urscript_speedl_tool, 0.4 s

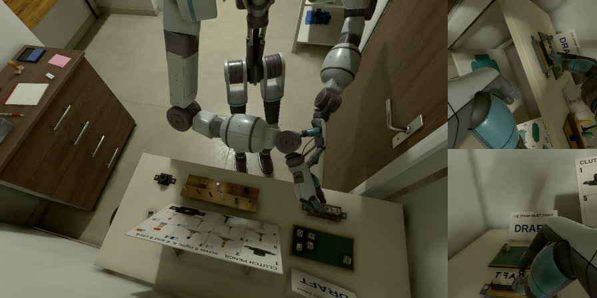R 266 832 189, 57 71 -41, -32 -27 -91, 4, tips 22 40 153, 25 73 155, 9 56 79. L 225 876 422, -88 15 -45, -46 -47 75, 119, tips 21 14 152, 30 -130 154, 6 -130 154. Base. Camera 890, -9 89 45, 100 10 0

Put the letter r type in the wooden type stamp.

speedl(in_tool([-0.004, 0.010, 0.013, 0.43, -0.06, 0.38]), a=5) # right
rq_move(255) # right
set_thumb([0.000, 0.000, 0.000]) # right
set_index([0.000, 0.000, 0.000]) # right
set_middle([0.000, 0.000, 0.000]) # right
speedl(in_tool([0.000, 0.000, 0.000, 0.00, 0.00, 0.00]), a=5) # left
rq_move(0) # left
set_thumb([0.000, 0.000, 0.000]) # left
set_index([0.000, 0.000, 0.000]) # left
set_middle([0.000, 0.000, 0.000]) # left
set_base([0.000, 0.000, 0.000])
